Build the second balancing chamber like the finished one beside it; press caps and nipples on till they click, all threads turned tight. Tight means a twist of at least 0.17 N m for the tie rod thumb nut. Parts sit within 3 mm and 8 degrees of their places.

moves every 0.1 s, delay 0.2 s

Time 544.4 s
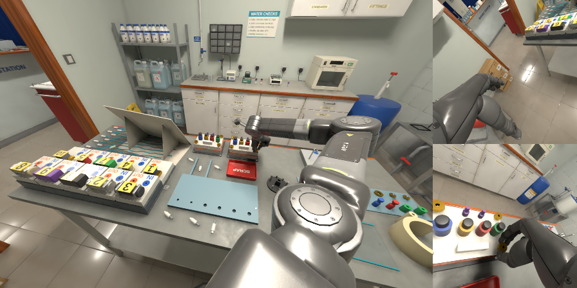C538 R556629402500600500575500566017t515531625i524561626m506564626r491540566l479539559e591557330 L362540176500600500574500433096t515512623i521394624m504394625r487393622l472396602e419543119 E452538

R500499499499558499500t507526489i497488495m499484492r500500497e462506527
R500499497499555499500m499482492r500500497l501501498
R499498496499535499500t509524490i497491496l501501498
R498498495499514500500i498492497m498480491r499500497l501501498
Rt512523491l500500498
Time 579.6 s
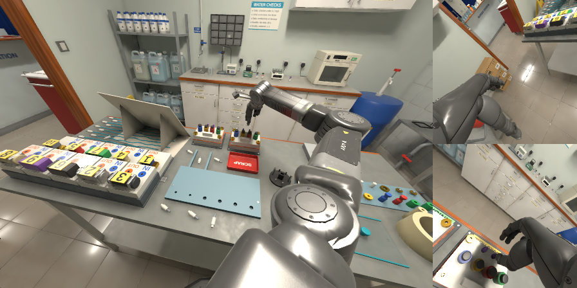C539 R545601424500600500520500598029t515525624i524568626m506568625r490540566l479540559e585557335 L365539174500600500574500433096t515512623i521394624m504394625r487393622l472396602e423543117 E452538

R480515504500508500500e481504511
R491515502
R497507501
R499502500
hold
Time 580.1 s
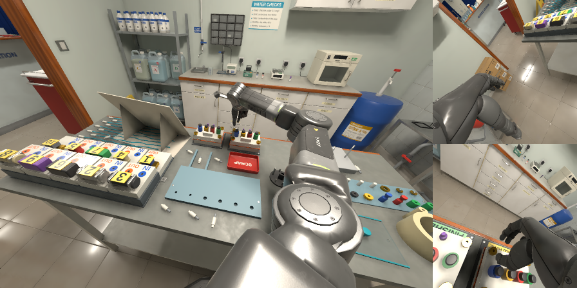C539 R531606427500600500539500592029t515525624i524568626m506568625r490540566l479539560e573561344 L365539173500600500574500433096t515512623i521394624m504394625r487393622l472396602e423542117 E452538

hold
R500511500
R500523500
R500527500
R500523501t500503500i500496500m500498500
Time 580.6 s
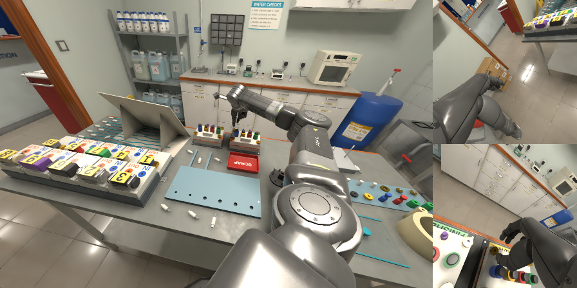C539 R530608427500600500539500592029t515525624i524568626m506568625r490540566l479539560e572562344 L365539173500600500574500433096t515512623i521394624m504394625r487393622l472396602e423542117 E452538

R499514501t500505500i500494500m500496500
R498504500500501500500t500505500i500494500m500496500
Rt500505500i500495500m500496500
R498499500500505499500t500499500m500496501
R499500500500524499500t500501499i500498499m501500500
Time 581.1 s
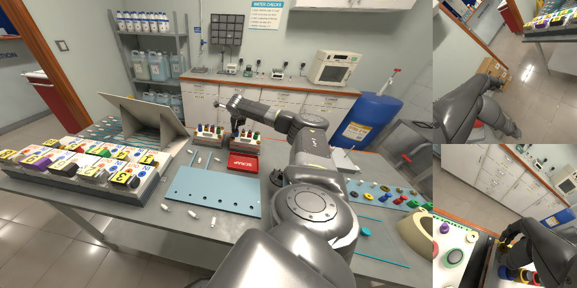C539 R530617427500600500540500592021t515528625i524563626m506565625r490540566l479539560e572563344 L365539173500600500574500433096t515512623i521394624m504394625r487393622l472396602e423542117 E452538

R499500501500544500500t501513496i499493498m500496498r500500499l500501498
R498500501500555500500t502522493i498490496m500492496r500500497l501500497
R498499500500554500500t503527490i497487495m499488494l501501497
R499499499500541499500t507530488i497486494m499485493r500500497l501501497
R500499499500527499500t510531486i497485494m499483492r500500497
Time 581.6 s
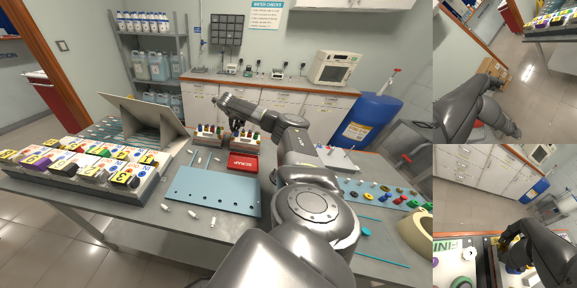C539 R530617427499600500580500559014t512532624i524559625m506563625r490540565l479539558e558567349 L365539173500600500574500433096t515512623i521394624m504394625r487393622l472396602e423542117 E452538

R501499498500518499500t514532485i497484493m499481490l500500498
R501498497500516500500t516529487i497487495m499482491r500500497l500500498
R500498498499516500500t517525489i497490495m499485493l500500498
R500499498499517500500t517522492i497492497m499487495r500501497l500501498
R500499498500517500500t518518494i497494498m499489496l500501498
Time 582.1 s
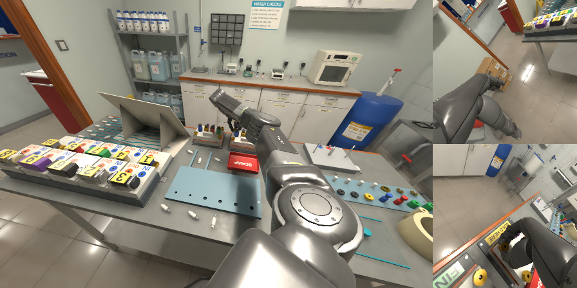C539 R530618427500600501599500513010t506535622i525556624m507564625r490540560l479540555e539568352 L365539173500600500574500433096t515512623i521394624m504394625r487393622l472396602e423542116 E452538

R501498496500512500500t515516495m498487495r500501498l500501498
Rt507514495i498496498
Rt495510496i499494498m499488496r499501499l500501499
Rt494510496m500488496r499501499
Rt495513495i499494498m500487496
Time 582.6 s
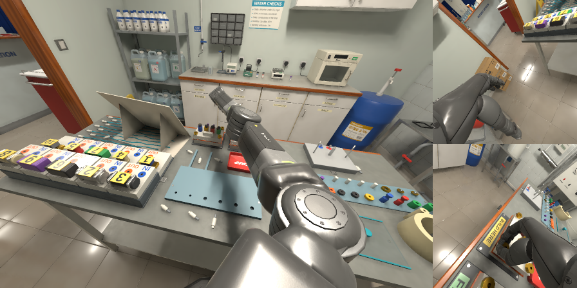C540 R531618427500600501600500492003t523541621i523554624m506564625r490541557l478541552e524564351 L365539173500600499574499433096t515512623i521394624m504394625r487393622l472396602e423542115 E452538

Rt497509497i499496499m499491497
R499499495499500500500t499502499i499499499m499498499
Rt500499500i500501500m499501500
R500499495499499500500t500499500i500502500m500501500
Rt499498500i499502500m500501500
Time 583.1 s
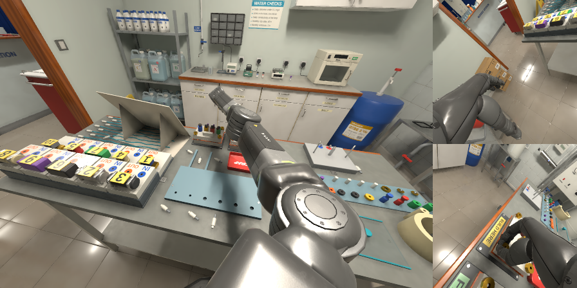C540 R530618427500600501600500492004t523540622i524554624m507565626r490542556l478542551e523564351 L365539173500600500574500433096t515512623i521394624m504394625r487393622l472396602e423542116 E452538

Rt499497500i499502499m500502499
R501498497t496491501i499507499m500505499r500500502l500499502
Rt491488502i500509500m500503500r501497503l500499503
Rt488487502i499510501r500498506l501498505
Rt491490501r500499504l500499503
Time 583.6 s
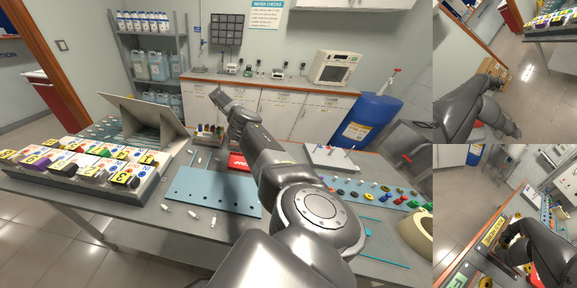C539 R531618427500600500600500492014t525536622i524561624m507568625r490542557l478542551e525565352 L365539173500600500574500433096t515512623i521394624m504394625r487393622l472396602e423542116 E452538

R501500501500494500500t497497501i500501501r500500503l501498503
R501500501500487500500t501501500r500500502l501499503
R501500500500483501500r500500502l501499503e542505502
R500500500500482501500m500499500r500500502
R500500500500482500500r500500502
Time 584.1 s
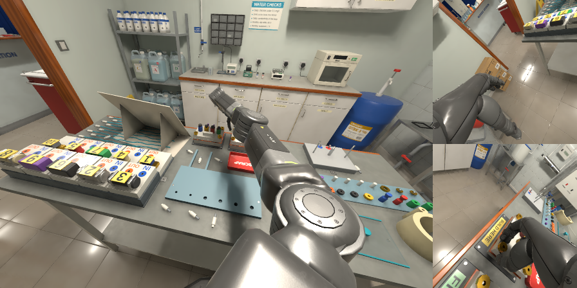C539 R531617427501600500600499501031t514524624i524569626m507570625r490540563l479539557e533567353 L365539173500600500574500433096t515512623i521394624m504394625r487393622l472396602e423543117 E452538

R499500500500482500500l500500501
R499499500500475500500
R500499500499460500500
R501499500499449500500
R501499500500444501500
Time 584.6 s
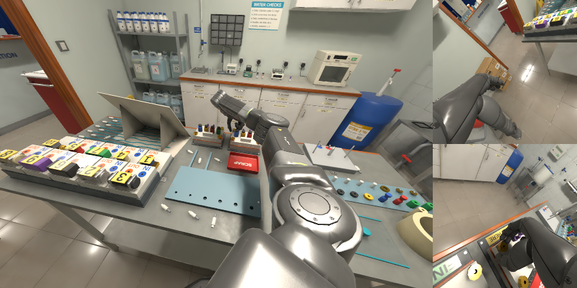C539 R530618427501600500593499537029t515525624i524568626m507569625r490540565l479539559e550568351 L365540173500600500574500433096t515512623i521394624m504394625r487393622l472396602e423543117 E452538

R499499500500453501500t500504501i500494500m500495500r500500501
R498499500500475501500t500509501
R497499500t500504500i500494500m500495500
R497500500i500498500
R498500501500512500500t501509497i499495498m499496498r500501499l500500499e490500505
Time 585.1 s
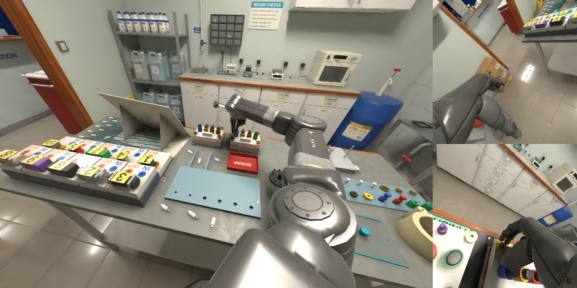C539 R530618427500600500540500592022t515528625i524564626m507565626r490540566l479539560e571565344 L365539173500600500574500433096t515512623i521394624m504394625r487393622l472396602e423543117 E452538

R499500501500533500500t502522492i498490496m499491495r500500497l500500498
R499499501500550500500t504533486i497484494m499485493l501500497
R499499501500557499500t505534484i497484494m499484492r500500497e441508518
R499499500500550499500t508533484m499482492r500500497l501501497
R500498499500535499500t512534483m499481491r500500497
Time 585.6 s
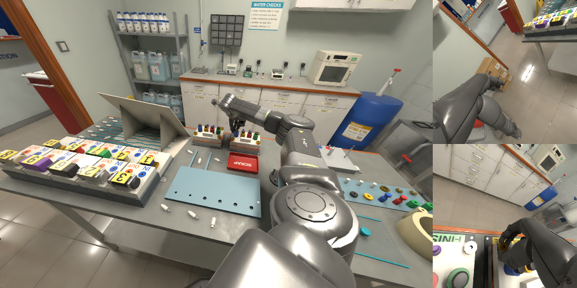C539 R530618427499600500572501569013t512533623i524559624m506563625r490540564l479539558e562567348 L365540173500600500574500433096t515512623i521394624m504394625r487393622l472396602e423543117 E452538

R501498498500522500500t515531486r500500497l500500498
R501498498500517500500t517527488i498490495m500482491r500500497l500500498
R501498497500516500500t518524490i498492496m501485493l500500498
R500498497500516500500t519521493i498495498m501487495r500501497l500501498
R500498498499516500500t519518494i497496499m501488495l500501498
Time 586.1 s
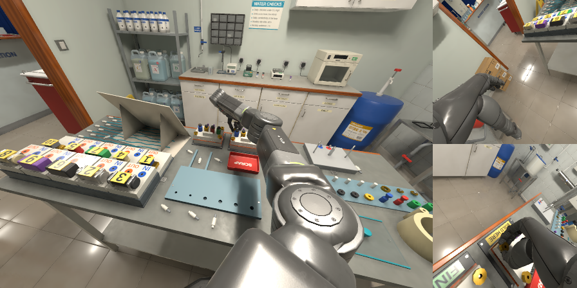C539 R530618427500600500599500516009t505536622i524556624m504564625r490540560l479539554e540567352 L365539173500600500574500433096t515512623i521394624m504394625r487393622l472396602e423543116 E452538

R501498497499514500500t519516494m500486494
R501498496500509500500t519515495i498496498m500488495r499501499l500501499
Rt506515495m500488496
Rt498517493i498494497m500486494r500502499
Rt495518491i498493497m499484493l500501500
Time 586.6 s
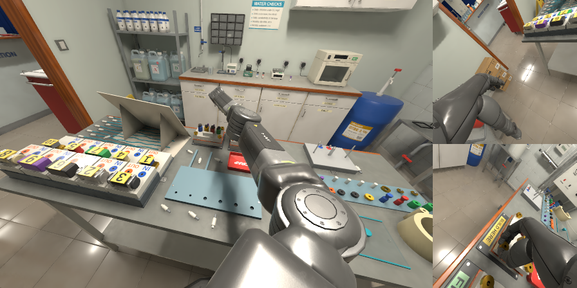C539 R530618427500600501600500492009t520537622i524556624m506566625r490541557l478541551e524564351 L365539173500600500574499433096t515512623i521394624m504394625r487393622l472396602e423542116 E452538

Rt496517492m499486494
R500498495t498507497i499497499m500493498
R500498495499499500500t500499500i500501500m501500500r499499500l500499500
R501498495t500498500i500502500m500501500
R502498496499498500500t499498501i500502500m500501500
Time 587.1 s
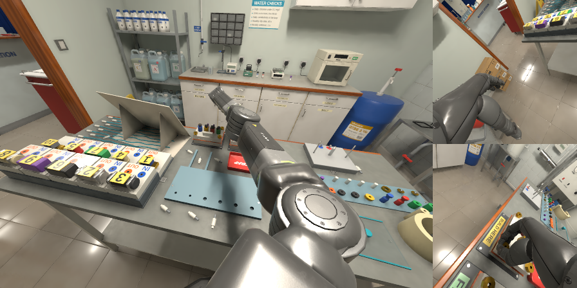C540 R530618427500600501600500491003t523542621i524554623m506565625r490543556l478542551e523564351 L365539173500600500574499433096t515512623i521394624m504394625r487393622l472396602e423543115 E452538

Rt499497501i499502500m500502500
Rt499496501i500504500m500503500
Rt495490502i499509501m500504500r500500502l500500503
Rt492488502i499512502m500502500r501499506l501499503
R502499497500500500500i498512502m500499500l501498506
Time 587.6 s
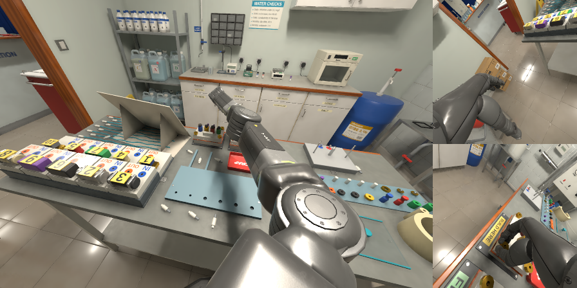C539 R530618427500600500600500493010t524538622i525558623m507569626r490542556l478541551e524564351 L365539173500600500574500433096t515512623i521394624m504394625r487393622l472396602e423543116 E452538

Ri499505501m499498500
Ri500499500r500500502l500500503
R501500502500498500500t499499501r500500502l500500502
R501500502500491500500
R501500501500485501500r500500502
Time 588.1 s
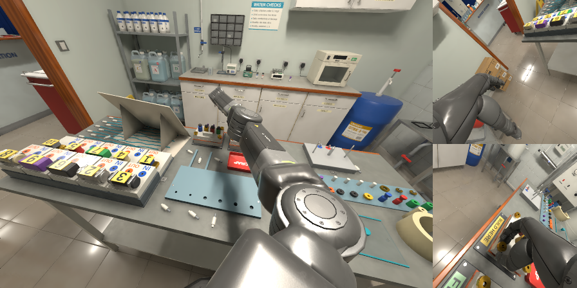C539 R531617427500600500600500493028t516526624i523570626m506568625r490541562l478539557e525565353 L365539173500600500574500433096t515512623i521394624m504394625r487393622l472396602e423543117 E452538

R501500499500482501500r500500502l501500501
R500499499500481500500
R499499500500481500500
R499499500500479500500e531496496
R500500501500466500500
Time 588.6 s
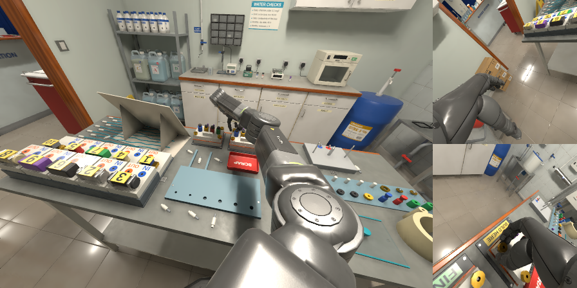C539 R531617427500600500598500518027t515526625i524568625m506568625r490541565l479539559e542568352 L365539173500600500574500433096t515512623i521394624m504394625r487393622l472396602e423543117 E452538

R500500501499452501500
R501499500499445501500
R500498499500447500500t500504500i500497500m500497500
R499498499501466500500t500506500i500495500m500495500
Rt500506500i500495500m500495500
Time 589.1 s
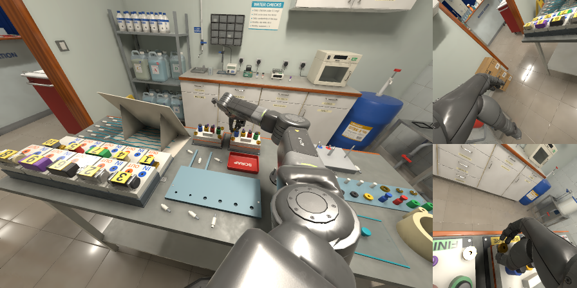C539 R531618427500600499565500576027t515526625i524568625m506568625r491541565l479539559e565566347 L365539173500600500574500433096t515512623i521394624m504394625r487393622l472396602e423543117 E452538

R497500501t499505500i500495500m500495500
R497500501500505501500t500505498i500499499m500498499
R498500501500524501500t502519493i499493497m500493496r500500499l500500498
R499500501500544500500t505531487i498487495m500487493r500500497
R499500502500555499500t506535483i497484494m499484492l501500497e445509518
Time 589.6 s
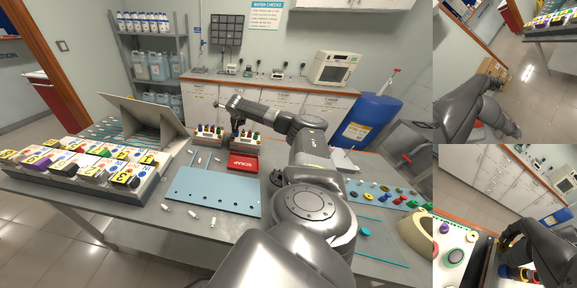C539 R530617427500600500542500591017t514531625i524563625m506562626r491541565l479539559e572564344 L365539173500600500574500433096t515512623i521394624m504394625r487393622l472396602e423543117 E452538

R499499501500555499500t509536482i497484494m499482491r499500497
R499499500500542499500t512536482i497487495m498481491r499500497l501501498
R500499499500526500500t513534483m499479490l500500498
R501498498500519500500t515531485i498489496r500500497l500500498
R501498498499517500500t516529487i498490496m499480490l500500498
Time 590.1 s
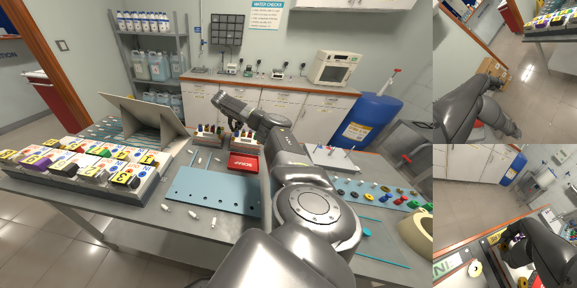C539 R530618427500600500595500531011t508535622i524558624m507565625r490540562l479539556e548568351 L365540173500600500574500433096t515512623i521394624m504394625r487393622l472396602e423543116 E452538

R501499498499516500500t517527489i497492497m497483493r500501497l500501498
R500499499500516500500t518524491i497494498m498485494l500501498
R501498498500516500500t519520492i497496498r500501498l500501498
R501498496500512499500t519518493m500487494r500501498
R501499496t519517494i498497499m499487495r500501499l500501499
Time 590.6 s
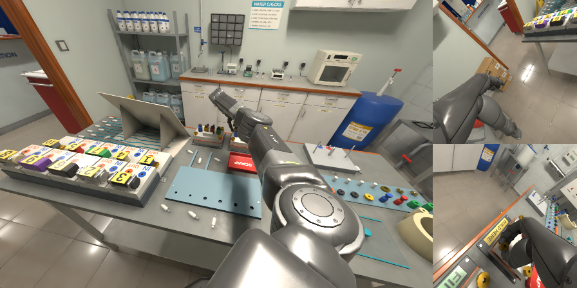C539 R530618427500600500600500501010t507536622i524557624m506565625r490541558l478540553e532567352 L365539173500600500574500433096t515512623i521394624m504394625r487393622l472396602e423543116 E452538

Rt517516494m499483492r500501499
Rt497521491i498494498m499484494r500501499
Rt489516493i498493497m499484493
Rt494508497i499497499m500491497
R500498495499500501500t501501500i500501500m501499500r500499500
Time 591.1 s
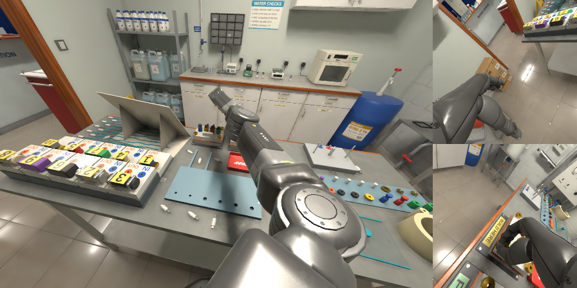C539 R530618427501600501600499491001t525543621i523555623m506564625r490542556l478542551e522564351 L365539173500600500574499433096t515512623i521394624m504394625r487393622l472396602e423543116 E452538

R500498495499499501500t502499500m501501500
Rt501498500i500502500m500501500
R502499496499499500500t500497500i500502500m500501499
Rt499497500i500503500m500502499
Rt495490502i500508501m500504500r500499502l500499501
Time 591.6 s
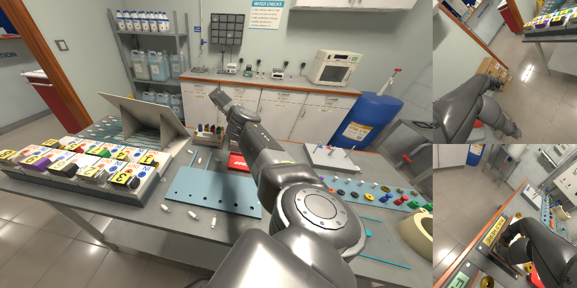C539 R530618427500600501600500492004t526542621i524557623m506566625r490542556l478542551e524565352 L365539173500600500574500433096t515512623i521394624m504394625r487393622l472396602e423543116 E452538

Rt493488503i499511502m500504500r500499506l501498505
Rt492489502i499513502m500502500r500499505l500499504
Rt493492501i499506501m500500501l500499503
R501500500500499500500t496496501i500501501r500501504l500500502
R501500502500493500500
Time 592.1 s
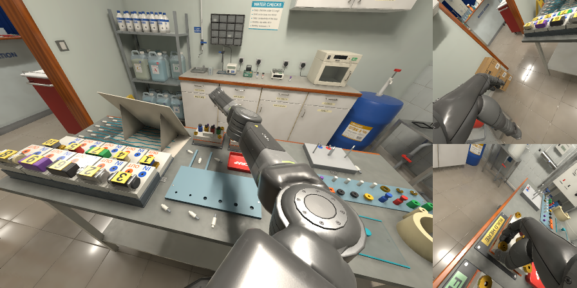C539 R530618427500600500600500493023t520530624i524568625m507569624r490540561l478540555e524565352 L365540173500600500574500433096t515512623i521394624m504394625r487393622l472396602e423543117 E452538

R501500502500486500500i500498500l501500502
R501500500500482500500t499500500r500500502
R500500499500481501500m500499500l500500502
R500499500500481501500e533499498
R500499500500480500500r500499501
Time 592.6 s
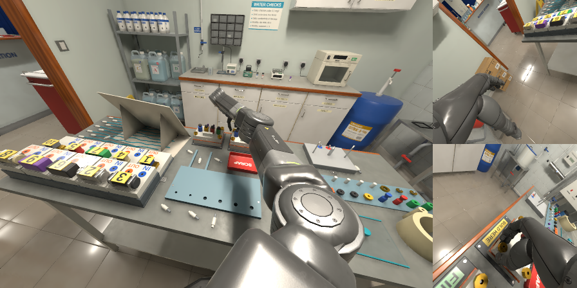C539 R531618427501600500600499509028t516526624i524568625m507569626r490541565l479540557e537568353 L365539173500600500574500433096t515512623i521394624m504394625r487393622l472396602e423543117 E452538

R499499500500469500500
R500500501500454500500l501499501
R501499500500446501500
R500499499500445501500t500502500i500498500m500497500
R499498500500461500500t500505500i500495500m500494500
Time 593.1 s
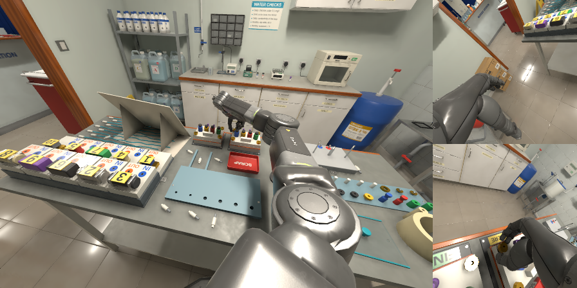C539 R531618427501600500581499558027t515526624i524568625m507568626r490540566l478539559e558567349 L365539173500600500574500433096t515512623i521394624m504394625r487393622l472396602e423543117 E452538

R498499500i500495500
R496500501t500505500i500495500m500494499
R497500501500502501500t500504500i500496500
R498499501500519501500t501510497i499495498m499494497r500500499l500500499
R498500501500541500500t503525490i498489495m499488494r500500497l500500498e463507515
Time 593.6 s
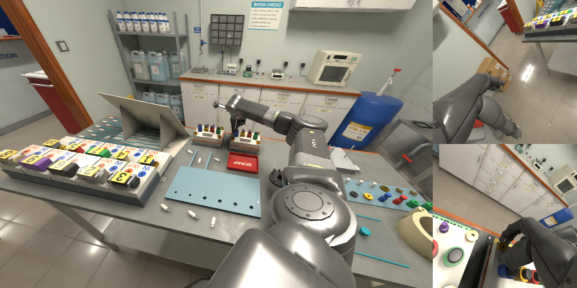C539 R530618427501600500540500592018t515530624i524563626m507563626r490540566l479539560e572565344 L365539173500600500574500433096t515512623i521394624m504394625r487393622l472396602e423543117 E452538

R498500501500554500500t505533485i497485494m499484492l501500497
R499499501500557499500t508533485m499483492r500500497
R499499500500546499500t511534484i498486495m499480491r500500497l501501497
R500499498500529499500t511532485i498489496m499479490
R501499497500520500500t513528487i498491496r500500497l500500498
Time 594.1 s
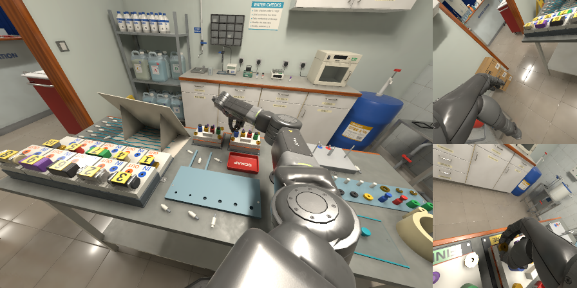C539 R530618428499600500589501546012t510534623i523558624m507564626r491540563l479539557e553568350 L365540173500600500574500433096t515512623i521394624m504394625r487393622l472396602e423543117 E452538

R501499498500518500500t514525489i498493497m497482492r499500497l500500498
R500499498499518500500t515521492i498495498m494483493l500500498
R500499497499517500500t516519493i499498499m494484493r500501497l500501498
R500499497500517500500t517517494m497485494r500501498l500501498
R501498496500512500500m499483492
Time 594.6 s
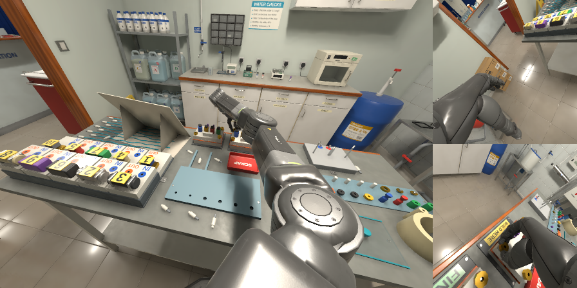C539 R530618427500600500600500508011t507535622i524557624m508565626r490540559l479540553e535568352 L365539173500600500574500433096t515512623i521394624m504394625r487393622l472396602e423543116 E452538

Rt516518494i498497499m499482492r500501499l500501499
R501498495499503500500t504519492i497494498m499479490
R499498495t497516493i498493497m499477489r500501499l500501499
Rt494514494i498494498m501479490r499501499
Rt494518492i499493497m499483493
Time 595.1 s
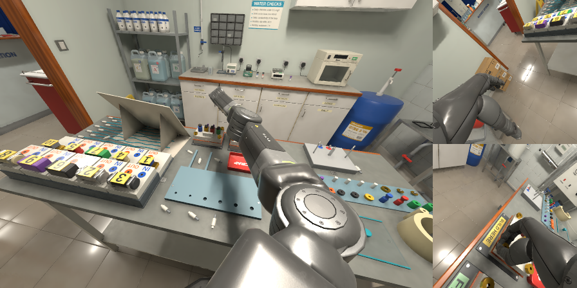C539 R530618427500600501600500492001t525543621i523554623m504563625r490541557l478541551e523565351 L365539173500600500574499433096t515512623i521394624m504394625r487393622l472396602e423543116 E452538

Rt493516493i499495498m494484494r499502499
Rt496509496i499497499m496490496r500501500
R498498495499500500500t500501500i499499500m503497499r501500500
R499498495t500498500i499500500m504500499
R499499496500499500500t500498500i500501499m502500499r500499500
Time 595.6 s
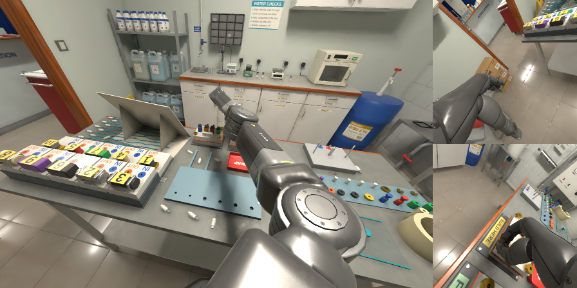C539 R530618427500600501600500492001t525543621i523554623m507563626r490543556l478542551e521564351 L365539173500600500574499433096t515512623i521394624m504394625r487393622l472396602e423543116 E452538

R500499496t499497500i500501499m501500499
Rt499497500i499502499m501500499
Rt496490502i500508501m500504499r500499502l500499502
Rt492486503i500511502m499504500r500499503l501498505
Rt492489503i500513503m496503500r500499507l500499504
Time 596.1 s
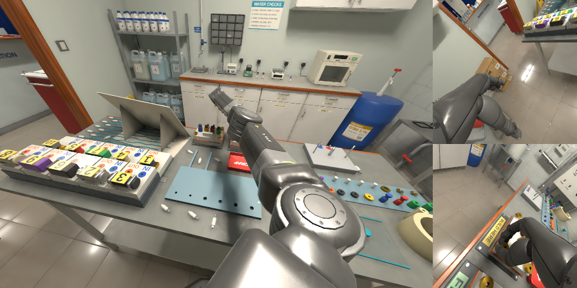C539 R530618427500600501600500493007t526539621i524557623m511566625r490542556l478542551e525565352 L365539173500600500574500433096t515512623i521394624m504394625r487393622l472396602e423543116 E452538

Rt494494501i499507501m496500500r500499506
Ri499501500l501498503
Rt498499500m498499500r500500502l501498503
R502500501r500500502
Rl500500502
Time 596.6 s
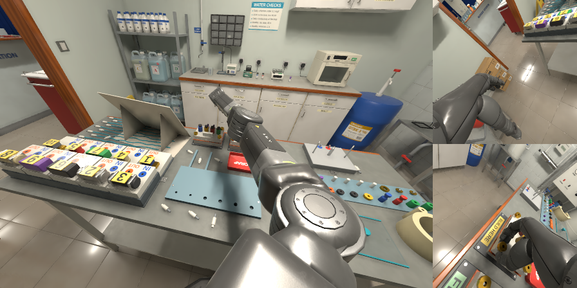C539 R530618427500600500600500493028t517527624i524570625m508569625r490540563l478540556e525565353 L365540173500600500574500433096t515512623i521394624m504394625r487393622l472396602e423543117 E452538

Rm499500501r500500502
Rm499501501
R501500500l500501501
hold
R501500500500494500500m500502500
R501500500500487500500
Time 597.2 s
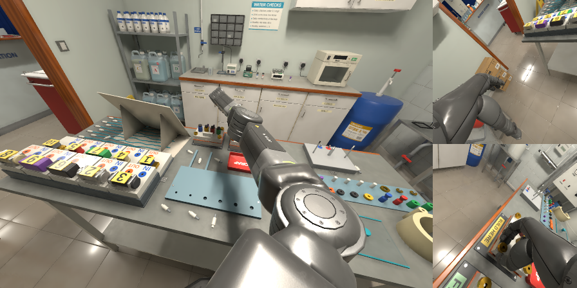C539 R531618427500600500600500493027t516526624i523569625m506567625r490540566l479539559e525565352 L365540173500600500574500433096t515512623i521394624m504394625r487393622l472396602e423543117 E452538

R501500500500483501500m500502500
R501500500500482501500e536502499
R500499500500482501500
R499499500499482500500m501500500
R499499500500473500500
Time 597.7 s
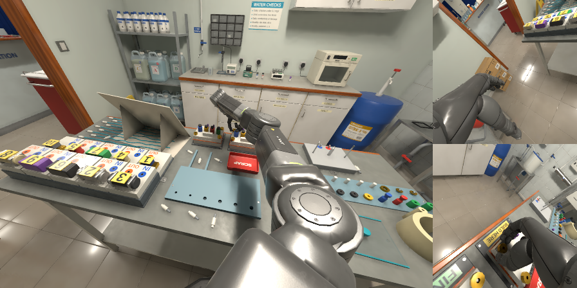C539 R531618427500600500598500518028t516526624i523569625m506569625r490540566l479539560e540568352 L365540173500600500574500433096t515512623i521394624m504394625r487393622l472396602e423543117 E452538

R499500500500458500500m500499500
R501500500500448500500
R501499500500443500500
R500498499500455501500t500504500i500496500m500495500
R498498499500477501500
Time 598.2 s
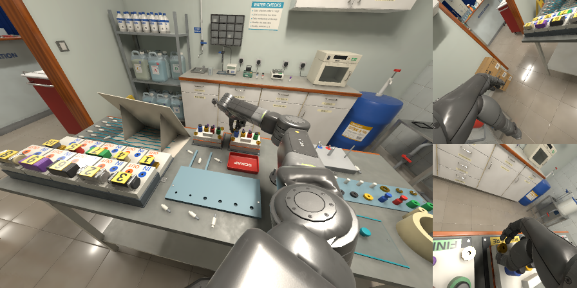C539 R531618427501600500565499576028t515526624i523569625m506568625r490540566l479539560e562567348 L365540173500600500574500433096t515512623i521394624m504394625r487393622l472396602e423543117 E452538

Rt499504500i500496500m500495500
R497500501500501500500t499504500i500496500m500495500
R498500501500514500500i500496500
R499500501500535500500t501500500i500501500m500499500e470506513
R499500501500551500500t502513496i499495498m500495497r500500498l500500499
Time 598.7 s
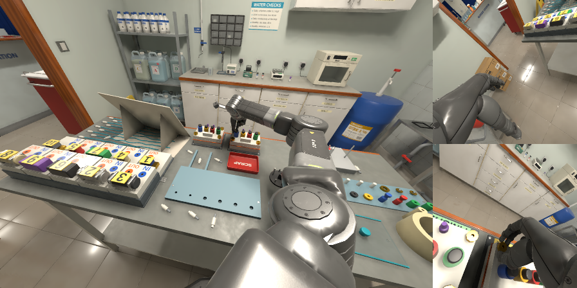C539 R531618427500600500542500591018t515530624i523563625m506562626r490540566l479539560e572565344 L365540173500600500574500433096t515512623i521394624m504394625r487393622l472396602e423543117 E452538

R498499501500557500500t504527490i498489496m499488494r500500497l500500497
R498500501500550499500t507538482i498483494m499483491l501500497
R499499501500534499500t508537482i498484494r500500497
R500499500500522499500t511536482i497483493m500481491r500500497l501501498
R501499500500518500500t513534484i496484494r500500497l500500498
